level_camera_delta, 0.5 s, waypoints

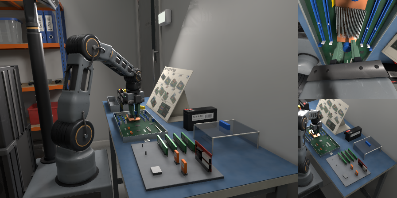R -84 298 1084, 0 100 1, 85 -1 52, 21. Base. Camera 362, -1 21 98, 100 3 0

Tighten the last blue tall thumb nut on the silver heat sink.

R500500500500554501491 B500500501
